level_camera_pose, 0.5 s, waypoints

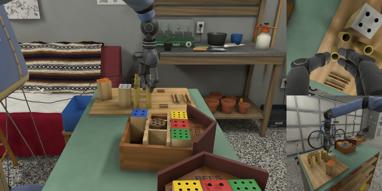R 25 368 996, -1 100 0, -41 0 91, 18, tips 0 -21 177, 15 18 178, -15 20 179. Base. Camera 1319, 0 38 92, 100 0 0
R506592499499600500459500591018t500500500i500500500m500500500 B500500500

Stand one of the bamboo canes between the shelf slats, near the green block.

R506585499499600500459500591000t500516494i500488496m500485494
